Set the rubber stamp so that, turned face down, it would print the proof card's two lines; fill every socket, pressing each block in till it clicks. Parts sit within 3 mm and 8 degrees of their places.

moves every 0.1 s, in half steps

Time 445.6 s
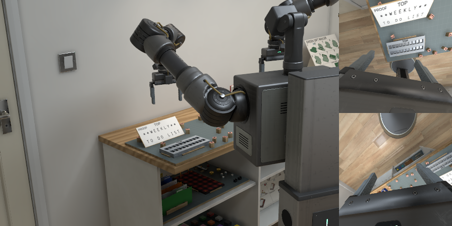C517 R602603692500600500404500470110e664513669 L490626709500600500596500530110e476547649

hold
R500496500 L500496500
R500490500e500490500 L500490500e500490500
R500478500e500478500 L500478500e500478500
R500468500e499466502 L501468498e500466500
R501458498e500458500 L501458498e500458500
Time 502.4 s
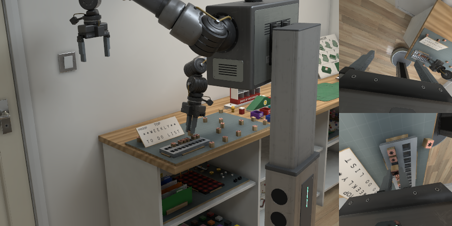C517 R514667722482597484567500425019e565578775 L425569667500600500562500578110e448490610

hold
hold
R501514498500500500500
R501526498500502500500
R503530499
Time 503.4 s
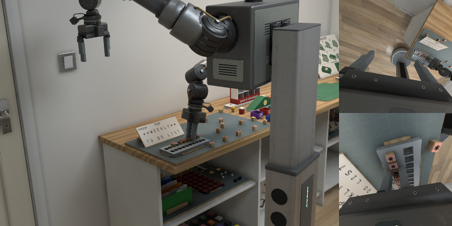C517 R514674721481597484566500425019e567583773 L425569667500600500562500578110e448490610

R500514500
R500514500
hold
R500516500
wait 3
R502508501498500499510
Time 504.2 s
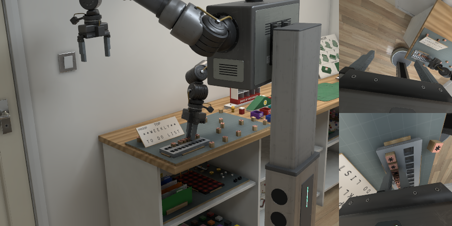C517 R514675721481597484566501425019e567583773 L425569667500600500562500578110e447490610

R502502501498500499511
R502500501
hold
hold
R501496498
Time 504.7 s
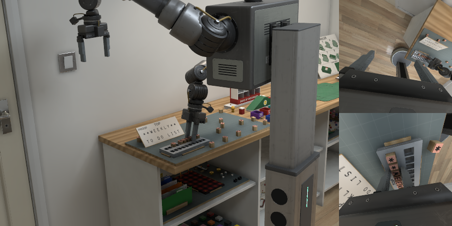C517 R514675722482597483566500425030e567583773 L425569667500600500562500578110e448490610

R499482497
R499468502502498501500
R506464512503488502500
R516472526506474502500
R533484551512448504500e522460527
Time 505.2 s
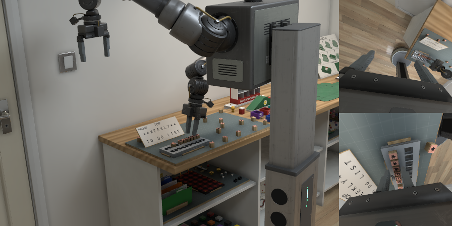C517 R515669724482597484571502430030e568579776 L425569667500600500562500578110e448490610

R544492577518422505500e534452535
R556498592523406506500
R558500596523400506500
R558500596521398505500
R555500596519398504500
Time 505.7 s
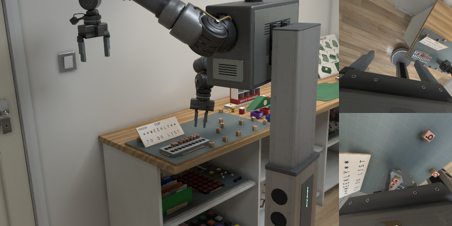C517 R526668742487598489599512490030e579568784 L425569667500600500562500578110e448490610

R558502596518398502500e546456525
R558502596516396501500
R558502596514396500500
R557502597514396500500
R558502596514396497500
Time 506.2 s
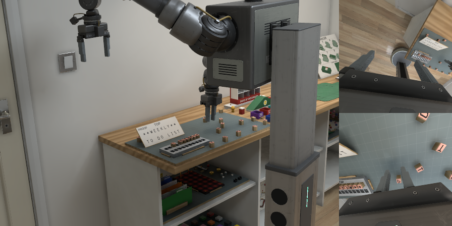C517 R541668766493600493570510570030e590559789 L425569667500600500562500578110e447490610

R558502596512396496500e542482509
R556504595511398495500e544496506
R555508589508404496500e543498505
R540508566505428496500e525498503
R525508544504452498500e512504501
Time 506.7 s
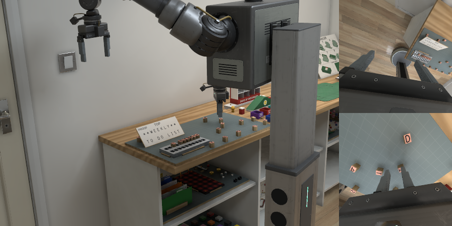C517 R555670790499600499490501600030e600557791 L425569667500600500562500578110e448490610

R511506520504476498500e506508499
hold
R500500500500498500500
hold
hold
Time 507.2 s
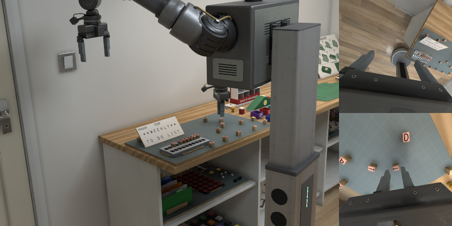C517 R556670792500600500479500598030e601558791 L425569667500600500562500578110e447490610

hold
R500516500500496500500
R500530500500492500500
R500536500500492500500
R498528499
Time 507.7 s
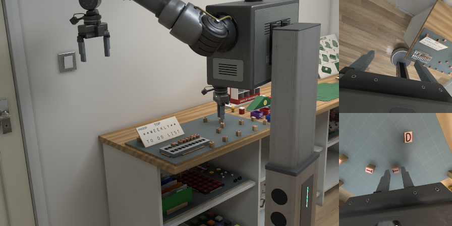C517 R556675792500600500476500597030e599560790 L425569667500600500562500578110e447490610

R500518500
R500510500500500500480
hold
hold
hold
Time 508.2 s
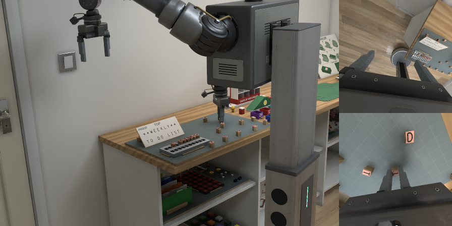C517 R556678792500600500475500597019e598562790 L425569667500600500562500578110e447490610

R500494500
R500472500
R499448497502502501500
R496440488502512501500
R492450473500528500500
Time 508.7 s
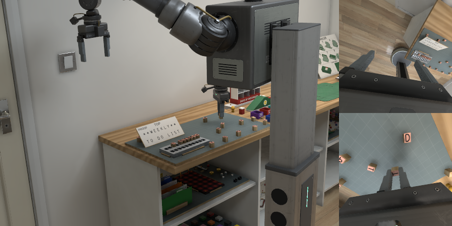C517 R556670792499600500478499598019e601557791 L425569667500600500562500578110e447490610

R480470448498556499500
R471488426498580499500
R463498409500598500500e461522493
R462502403500604500500e455524491
R461500401500606500500e446528487
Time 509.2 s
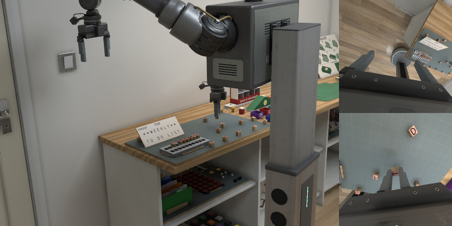C517 R549666774500600500542500591019e596560790 L425569667500600500562500578110e447490610

R463500402498606499500e445532484
R461500401498606499500e439536480
R463500402500606500500e437538476
R461500401500608500500e430536471
R462500403500606500500e428534467
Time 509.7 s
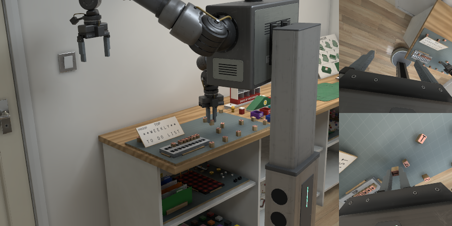C517 R540666750500600500597500525019e581568785 L425569667500600500562500578110e447490610

R462500403500606500500e424534462
R465502403500606500500e416524457
R464502405500604500500e411512453
R466504409498598499500e407500448
R474506431498574499500e432500458
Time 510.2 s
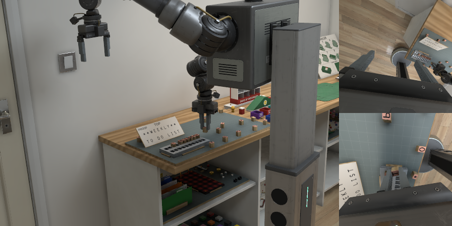C517 R531667727500600500582500443019e560573774 L425569667500600500562500578110e448490610

R483508457500550500500e459504472
R494506481500526500500
hold
hold
hold
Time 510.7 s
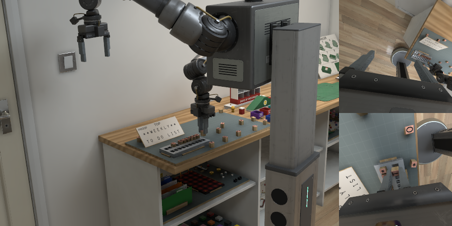C517 R529668722500600500566500425019e555574770 L425569667500600500562500578110e447490610

hold
R499512497
R501524498
R502530501
R501524503
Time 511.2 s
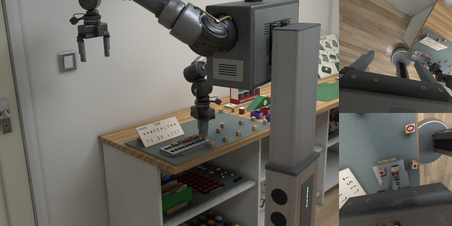C517 R529671721501600500567500425019e555576770 L425569667500600500562500578110e448490610

R500518500
R498514499
R499514497
R501516498
R502516501
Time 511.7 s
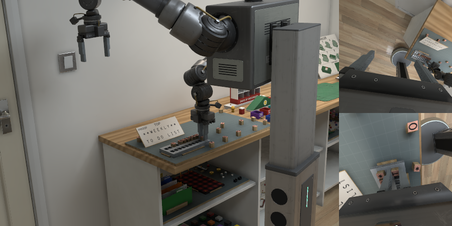C517 R529675721501600500567500425019e556579769 L425569667500600500562500578110e448490610

R500516500
hold
hold
hold
R500508500500500500510
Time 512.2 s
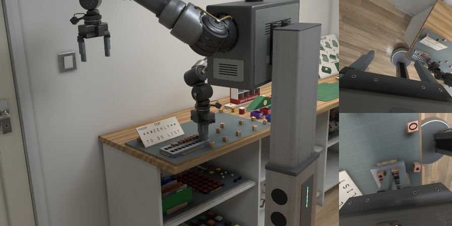C517 R529675721500600500567500425019e556579769 L425569667500600500562500578110e447490610

R500502500500500500511
R500500500
R500490500
R503472499
R509454501
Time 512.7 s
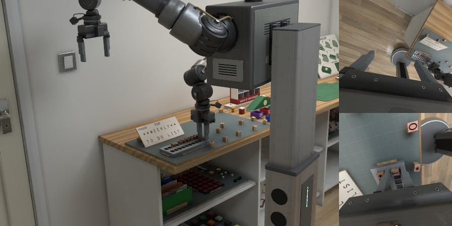C517 R529674721500600500567500425030e556578769 L425569667500600500562500578110e448490610

R548454508500502500500
R594472516500504500500
R626500521e585508546
R625520520498504499500e592518539
R583520513e565516523
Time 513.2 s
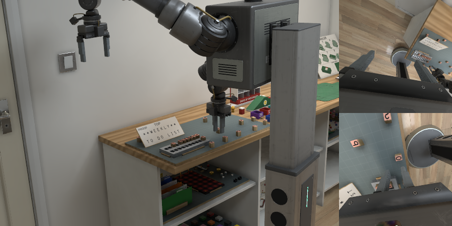C517 R550669725500600500565500424030e570577778 L425569667500600500562500578110e447490610

R534510504500502500500
hold
R497500498
hold
R502508501500498500500
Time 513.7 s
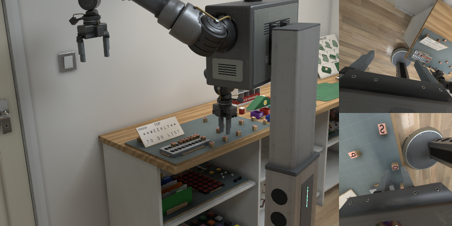C517 R554670725500600500564500423030e573578779 L424569667500600500562500578110e447490610

R502524504500496500500
R502534504500494500500
R499532502
R498524499
R500514500
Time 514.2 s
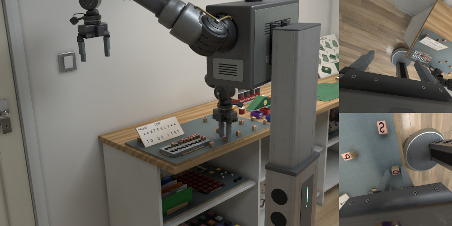C517 R554676726500600500566500425030e576582778 L425569667500600500562500578110e447490610

R501506498
hold
hold
hold
R500500500500500500480
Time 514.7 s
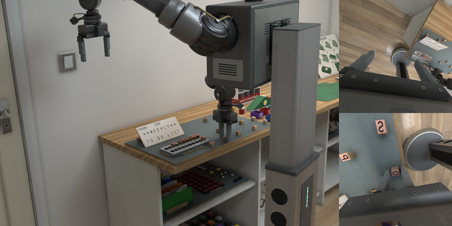C517 R554677726500600500566500425030e576583778 L425569667500600500562500578110e447490610

hold
hold
hold
hold
hold
R500486500
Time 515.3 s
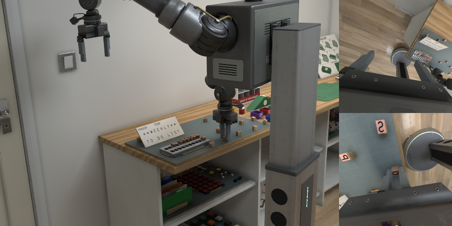C517 R554677726500600500566500425019e576583778 L425569667500600500562500578110e447490610

R500460500
R492442497
R479442495
R453460487
R420480479e423476471
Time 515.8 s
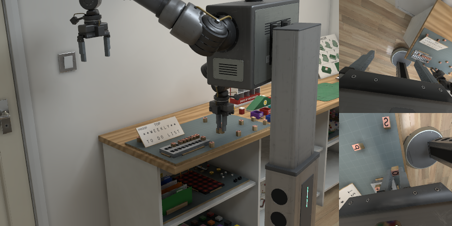C517 R548666724500600500566500425019e570576778 L425569667500600500562500578110e447490610

R397496473
R387502471
R403506472
R431506480
R461506490
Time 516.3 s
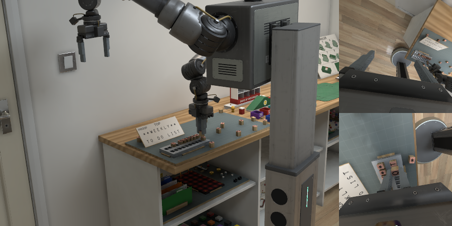C517 R527667718501600500566500425019e552574768 L424569667500600500562500578110e447490610

R485504497
hold
hold
hold
R501512498500502500500
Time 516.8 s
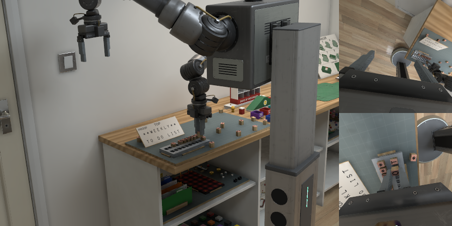C517 R525668718500600500566500425019e551575767 L425569667500600500562500578110e447490610

R501522498
R501528498
R500524500
R498518499
R498514499
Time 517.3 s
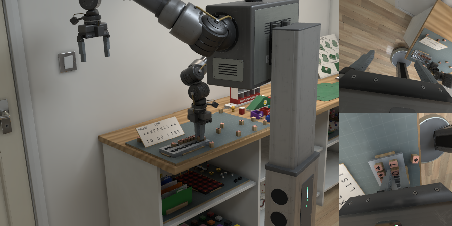C517 R525673718500600500566500425019e552578766 L425569667500600500562500578110e447490610

R498514499
R500516500
R500514500
R502514501
hold
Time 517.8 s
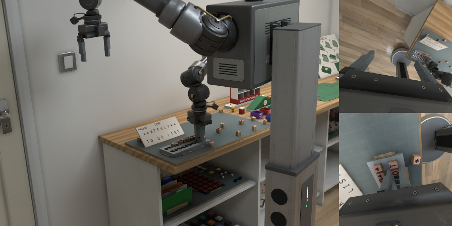C517 R525675718500600501566501425019e552580765 L425569667500600500562500578110e447490610

hold
hold
hold
hold
R502508501498500499510
R502502501498500499511
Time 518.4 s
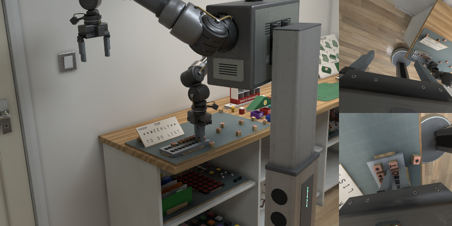C517 R525675718500600500566500425019e552580765 L425569667500600500562500578110e447490610

R502500501
hold
hold
R501496498
R499482497
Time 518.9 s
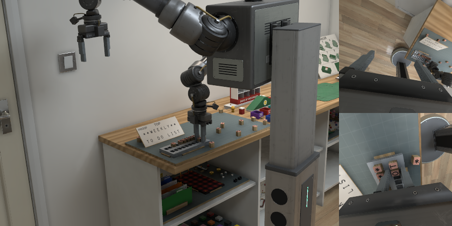C517 R525675718500600500566500425030e553580766 L425569667500600500562500578110e447490610

R502470501
R510466514500502500500e504470519
R528476529
R555486557500506500500
R580494582500508500500
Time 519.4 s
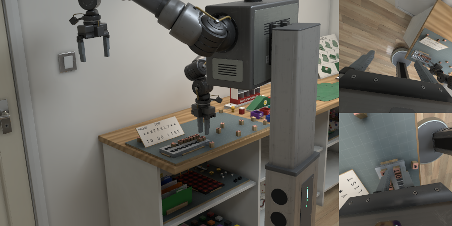C517 R532669725500600500564500423030e557575771 L424569667500600500562500578110e448490610

R597500603500510500500
R602502606500510500500e637474570
R603502607500510500500
R602500606500510500500
R601498604500510500500
